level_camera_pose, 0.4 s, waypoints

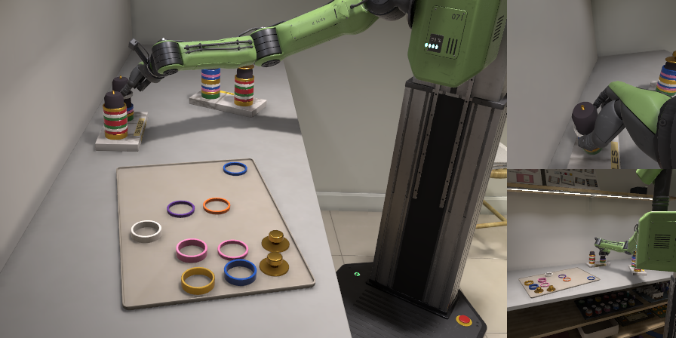R -332 546 1457, -67 74 4, 5 0 100, 37, tips 16 10 125, 15 81 126, 6 44 71, -10 40 63. Base. Camera 1450, 2 47 88, 100 -5 0
R417636614433574504505500600037t500500500i500500500m500500500r500500500 B500500500

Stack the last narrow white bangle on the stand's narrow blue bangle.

R417644614433574500501500600034t500502500i500498500m500500501r500500501
